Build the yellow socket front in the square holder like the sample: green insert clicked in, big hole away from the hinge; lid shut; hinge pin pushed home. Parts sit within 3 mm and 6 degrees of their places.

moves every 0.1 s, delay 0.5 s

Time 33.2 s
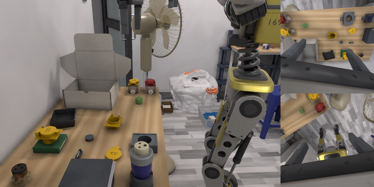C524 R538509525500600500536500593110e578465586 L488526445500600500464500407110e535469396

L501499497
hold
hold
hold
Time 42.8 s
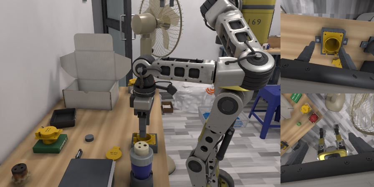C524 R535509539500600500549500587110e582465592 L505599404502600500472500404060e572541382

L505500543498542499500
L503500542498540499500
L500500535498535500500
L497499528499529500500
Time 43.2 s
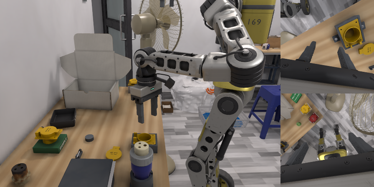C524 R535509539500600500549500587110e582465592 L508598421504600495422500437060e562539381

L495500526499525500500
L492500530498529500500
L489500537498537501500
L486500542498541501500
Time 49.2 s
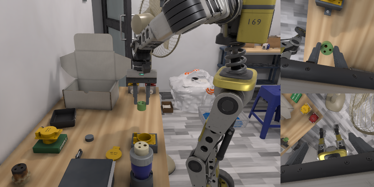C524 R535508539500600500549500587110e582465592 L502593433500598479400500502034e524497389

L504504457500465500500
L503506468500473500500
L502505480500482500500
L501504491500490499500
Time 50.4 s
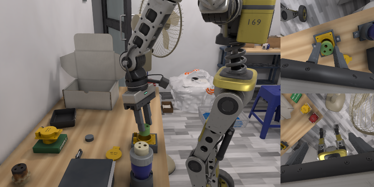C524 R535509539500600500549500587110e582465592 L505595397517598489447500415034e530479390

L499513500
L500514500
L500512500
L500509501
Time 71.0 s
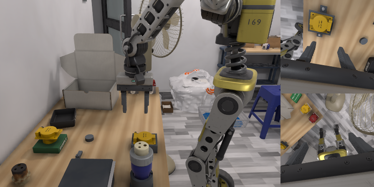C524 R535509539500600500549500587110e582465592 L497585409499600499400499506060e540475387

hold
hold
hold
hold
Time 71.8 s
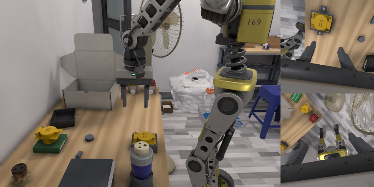C524 R535509539500600500549500587110e582465592 L497582409500600499400500506060e541474387

hold
hold
hold
hold
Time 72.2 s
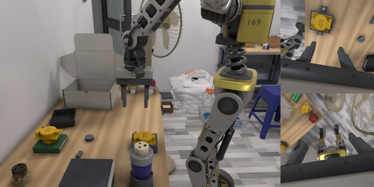C524 R535509539500600500549500587110e582465592 L497582409500600499400500506060e540474387

done
